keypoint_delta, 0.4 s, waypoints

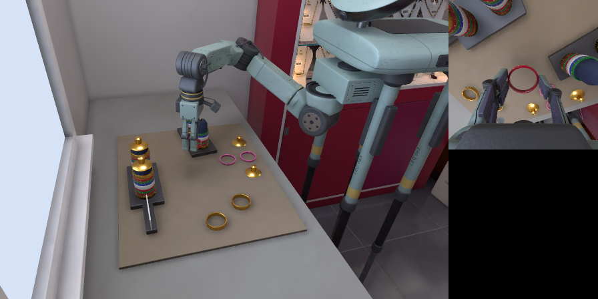R -79 550 853, -1 100 -1, 17 1 98, 58. Base. Camera 691, 2 56 83, 100 -4 0

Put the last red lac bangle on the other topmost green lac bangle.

R515474639505501510497500492
